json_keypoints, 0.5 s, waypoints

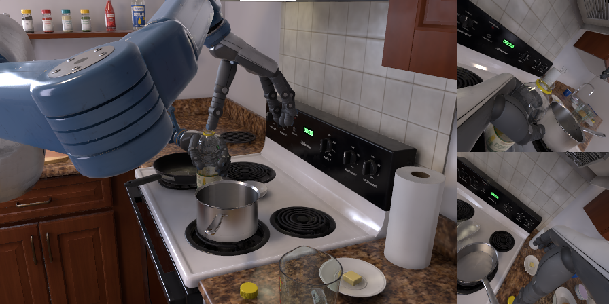R 607 -288 375, 0 0 -100, 100 0 0, 136, tips 21 -16 175, 30 148 177, 6 149 178, -18 150 173, -40 147 146. L 651 75 132, -17 -94 -30, -98 18 0, 39, tips 21 -25 177, 30 -90 178, 6 -80 178, -18 -94 173, -39 -110 155. Camera 240 -1120 615, 34 88 -33, 93 -36 0
{"right": {"points": [606.8, -288.0, 494.6, 528.7, -287.9, 374.5, 685.0, -287.6, 374.6], "thumb": [21.3, -15.5, 175.3], "index": [29.9, 148.5, 177.0], "middle": [5.6, 149.2, 177.9], "ring": [-17.8, 149.7, 172.7], "little": [-39.8, 147.0, 145.9]}, "left": {"points": [670.5, 187.2, 168.3, 621.6, 79.8, 131.7, 679.5, 69.5, 131.9], "thumb": [21.5, -25.0, 176.8], "index": [29.9, -89.9, 178.3], "middle": [6.2, -80.4, 178.1], "ring": [-17.7, -93.7, 172.9], "little": [-39.2, -109.8, 155.2]}}

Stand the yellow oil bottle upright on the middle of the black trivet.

{"right": {"thumb": [21.2, -15.5, 175.3]}, "left": {"points": [670.2, 187.1, 168.4, 640.4, 76.3, 131.8, 660.5, 72.7, 131.9], "thumb": [23.5, -57.8, 169.8], "index": [28.9, -74.8, 173.3], "middle": [5.8, -71.8, 174.7], "ring": [-17.7, -89.7, 171.9], "little": [-39.2, -108.8, 155.2]}}
